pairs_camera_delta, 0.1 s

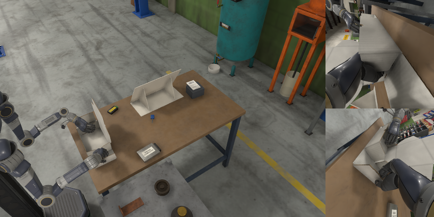R -384 334 1583, 38 48 79, -48 -63 61, 4, tips 15 37 124, 21 56 125, 4 56 125, -13 55 122, -28 56 110. L -530 160 1824, 67 28 69, -49 -53 69, 0, tips 16 -41 122, 21 -55 125, 4 -54 124, -13 -53 121, -27 -53 109. Base. Camera 2186, -4 -72 -69

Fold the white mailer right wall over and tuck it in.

R: position x=+0 y=+0 z=+0 grip=-4 thumb thumb_x=+0 thumb_y=+4 thumb_z=+0 index index_x=+0 index_y=-4 index_z=+0 middle middle_x=+0 middle_y=-4 middle_z=+0 ring ring_x=+0 ring_y=-4 ring_z=+0 little little_x=+0 little_y=-3 little_z=+0 | L: position x=+0 y=+8 z=+5 rotation rx=+0.7 ry=+1.8 rz=-1.0 thumb thumb_x=+1 thumb_y=-11 thumb_z=-4 index index_x=-1 index_y=+11 index_z=-4 middle middle_x=+0 middle_y=+2 middle_z=-1 ring ring_x=+0 ring_y=+0 ring_z=+0 little little_x=+0 little_y=+0 little_z=+0 | base forward=+0 left=+0 turn_left=+0.0
